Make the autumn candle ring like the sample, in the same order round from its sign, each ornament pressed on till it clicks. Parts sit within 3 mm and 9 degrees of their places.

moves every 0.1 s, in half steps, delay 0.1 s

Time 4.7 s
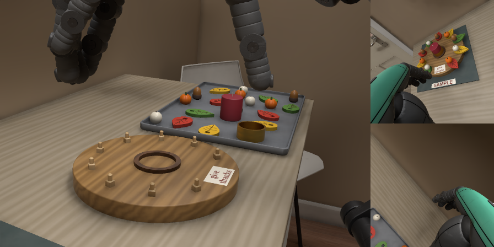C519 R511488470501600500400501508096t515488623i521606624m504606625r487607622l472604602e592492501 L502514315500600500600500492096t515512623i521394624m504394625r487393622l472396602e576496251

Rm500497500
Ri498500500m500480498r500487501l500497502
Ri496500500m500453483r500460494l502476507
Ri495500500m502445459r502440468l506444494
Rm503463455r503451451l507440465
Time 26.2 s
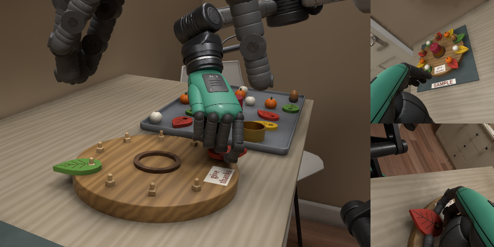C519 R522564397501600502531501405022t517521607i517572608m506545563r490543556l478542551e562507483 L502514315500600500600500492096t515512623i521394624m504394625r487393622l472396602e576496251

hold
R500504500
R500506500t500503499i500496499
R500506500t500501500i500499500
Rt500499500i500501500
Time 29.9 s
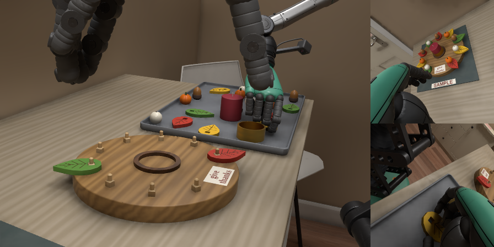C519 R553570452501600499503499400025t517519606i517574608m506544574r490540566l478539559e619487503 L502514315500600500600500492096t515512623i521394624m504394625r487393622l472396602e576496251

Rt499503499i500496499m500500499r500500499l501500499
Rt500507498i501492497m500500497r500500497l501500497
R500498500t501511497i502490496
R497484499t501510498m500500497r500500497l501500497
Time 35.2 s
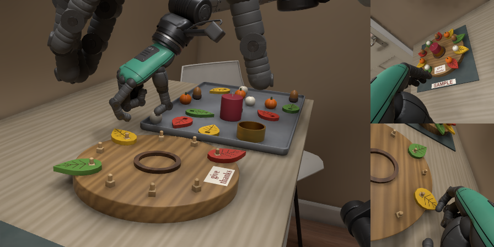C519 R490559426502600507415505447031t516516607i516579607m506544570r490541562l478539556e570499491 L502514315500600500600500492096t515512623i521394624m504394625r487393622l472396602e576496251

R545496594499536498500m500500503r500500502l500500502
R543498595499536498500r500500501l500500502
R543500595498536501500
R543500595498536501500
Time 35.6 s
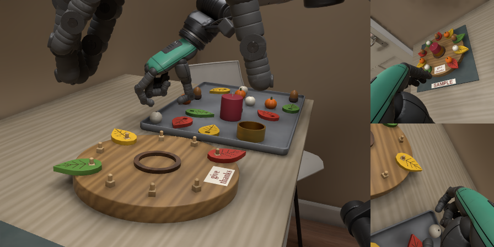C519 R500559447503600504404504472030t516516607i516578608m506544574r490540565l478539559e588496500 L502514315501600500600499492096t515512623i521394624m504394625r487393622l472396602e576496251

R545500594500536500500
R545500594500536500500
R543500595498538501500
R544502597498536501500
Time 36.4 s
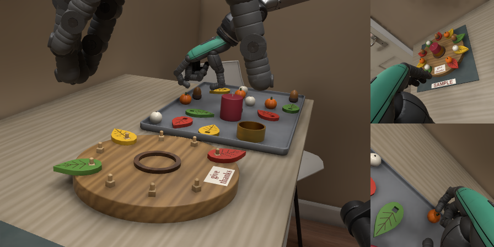C519 R519560487503600500404503526030t516516607i516578608m506544574r490540566l478539560e619488503 L502514315500600500600500492096t515512623i521394624m504394625r487393622l472396602e576496251

R546504596501538502500e546484490
R546504596500536500500e541490490
R545504594500536500500
R544506590501536502500
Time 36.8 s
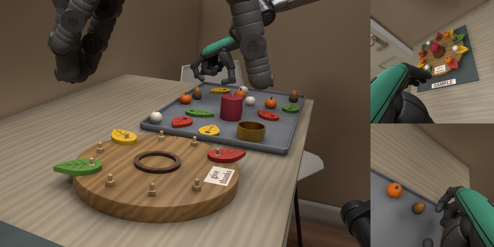C519 R529560508501600499414502552030t516516607i516578608m506544574r490540566l478539560e629485500 L502514315500600500600500492096t515512623i521394624m504394625r487393622l472396602e576496251

R539506585501532502500
R531506565500524500500
R522504543500518500500
R511502521
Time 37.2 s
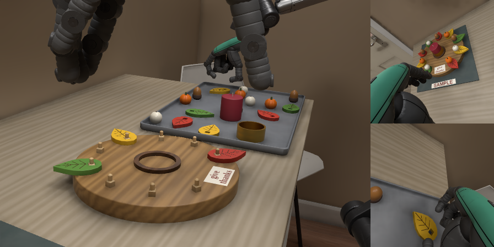C519 R536562524500600499427501569030t516516607i516578608m506544574r490540566l478539560e634483499 L502514315500600500600500492096t515512623i521394624m504394625r487393622l472396602e576496251

hold
hold
hold
R498506501500504500500
R498516501500506500500
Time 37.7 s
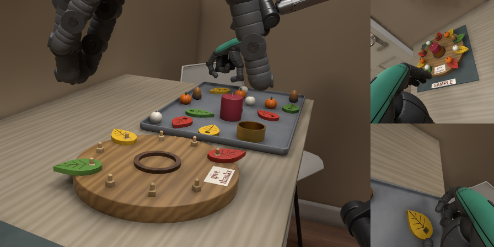C519 R537562525500600499429501570030t516516607i516578608m506544574r490540566l478539560e634483499 L502514315500600500600500492096t515512623i521394624m504394625r487393622l472396602e576496251

R497528499
R499536498500502500500
R502532499
R500522500t500502499i500497500
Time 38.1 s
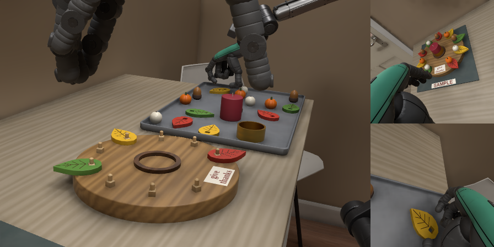C519 R537568526500600499431501573030t516516607i516578608m506544574r490540566l478539560e631484500 L502514315500600500600500492096t515512623i521394624m504394625r487393622l472396602e576496251

R500512500t501505499i501495500
R500504500i501495500
R500500500t501504500i501495500
Rt500501500i500498500
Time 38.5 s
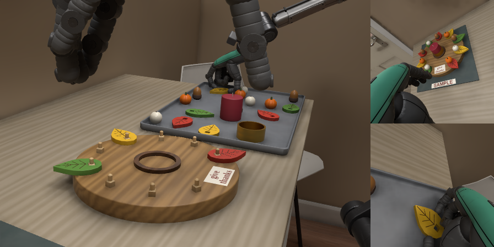C519 R537571526500600499431501573025t517519606i517574608m506544574r490540566l478539560e630485500 L502514315500600500600500492096t515512623i521394624m504394625r487393622l472396602e576496251

Rt500505499i501495498m500500498r500500498l501500498
Rt500509498i501491497m500500497r500500497
R500498500t500510497i501490496m500500497r500500497l501500497
R499484498t501510498i502489497m500500497r500500497
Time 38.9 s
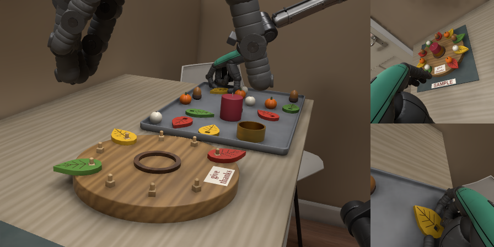C519 R537571526500600499431501573023t516520606i517572607m506544572r490540563l479539558e630485500 L502514315500600500600500492096t515512623i521394624m504394625r487393622l472396602e576496251

R499468492t502512497i502489497m500500497r500500497l501500497
R493452473500496500500t501510498i501491498m500500497r500500497e519500494
R487442451500490500500t501507498i500494498m500500497r500500497l500500498
R481446428500486500500t500505499i500495499m500500497r500501497l500500498
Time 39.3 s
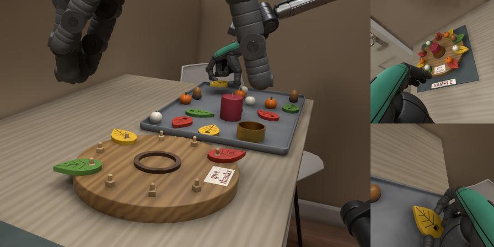C519 R536563521500600499430501571023t516520607i517572607m506544568r490540560l479539555e632484499 L502514316500600500600500492096t515512623i521394624m504394625r487393622l472396602e576496251

R476458410500484500500t501506498m500500497l500501498
R472468401500482500500t501507498i501493498m500500497l500501498
R472476399500480500500t501508497i501492497m500501498r499501499
R472480399500480500500t501509497i502491497m500501498r499501499l500501499
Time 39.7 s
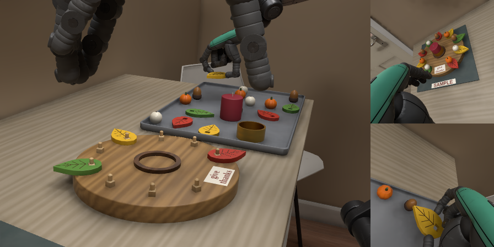C519 R531555502500600500422500562023t517521607i517572608m506544564r490541557l479540552e633484499 L502514315501600500600500492096t515512623i521394624m504394625r487393622l472396602e577496251

R472484399499480498500t501510497i502490497
R473486397499480498500t501512497i502489496r500501499l500501499
R473488397498482501500
R473490397498482501500t500510497i501490497r500501499
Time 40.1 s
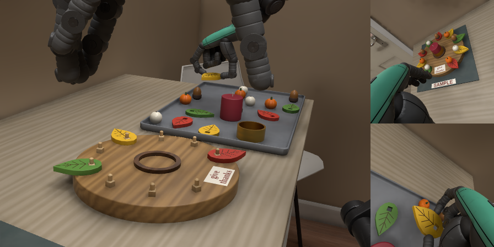C519 R525551481501600500413501550023t517521607i517572607m506545563r490542556l478541551e625485502 L502514315500600500600500492096t515512623i521394624m504394625r487393622l472396602e577496251

R473492397500480500500t501509497i501491497
R471494397500480500500t501508498i501492498
R471494397498480501500t501507498i501493498r500501500
R471494397498480501500t500505499i500495499
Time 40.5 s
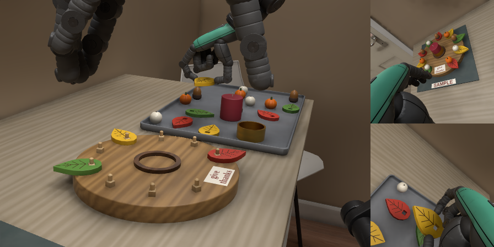C519 R519550459501600500407501537023t517521607i517572608m506545563r490543556l478542551e610489503 L502514315500600500600500492096t515512623i521394624m504394625r487393622l472396602e577496251

R473496397500480500500e406520487
R473496397500480500500t500505498
R471496397500480500500i501495498
R472498395500482500500
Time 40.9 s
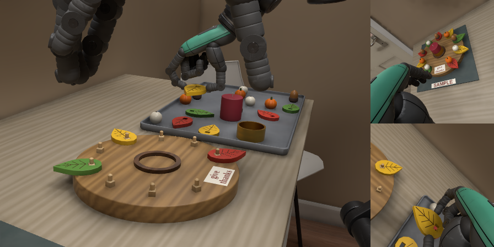C519 R512549436501600500403501522023t516521607i517572608m506545563r490543556l478542551e590494501 L502514315500600500600500492096t515512623i521394624m504394625r487393622l472396602e576496251

R473502397498482501500
R473502397498480501500e411510448
R473502397500480500500i501494499
R473502397500480500500
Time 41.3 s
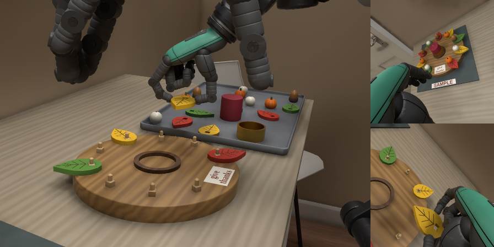C519 R506549414501600500400501508023t516521606i517573607m506545562r490543556l478542551e570498491 L502514315500600500600500492096t515512623i521394624m504394625r487393622l472396602e576496251

R473504397498480501500t501507498i501493498
R473506397498480501500t501508498i501491497
R473508397499482503500t501509498e439508426
R473512398499482503500t501510497i502490497e447504423
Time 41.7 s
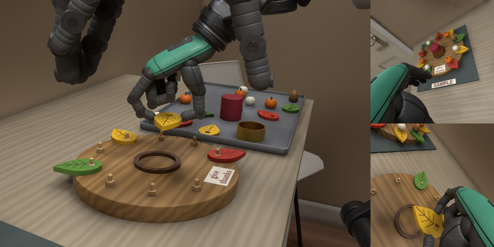C519 R500550392501600500400501494023t517521606i517572608m506545562r490543556l478542551e554501477 L502514315500600500600500492096t515512623i521394624m504394625r487393622l472396602e576496251

R474514400498480501500t501512496i502489496
R475520408500482500500
R478526420499484503500
R484526446499490503500
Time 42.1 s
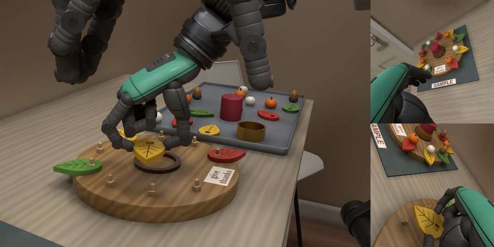C519 R495554371501600501402502480023t517521606i517572608m506545562r490543556l478542551e544503460 L502514315500600500600500492096t515512623i521394624m504394625r487393622l472396602e576496251

R490524471498494501500
R495516489t501510497i501490497
Rt500506498i500494498
Rt500505499i500495499
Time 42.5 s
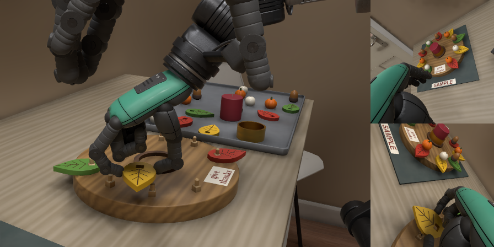C519 R493558365501600500403501476023t517521606i517572608m506545562r490543556l478542551e541506453 L502514315500600500600500492096t515512623i521394624m504394625r487393622l472396602e576496251

Ri501495499
R502500499
R507504497499502498500
R516508496500504496500
R519512494500504494500e498502494
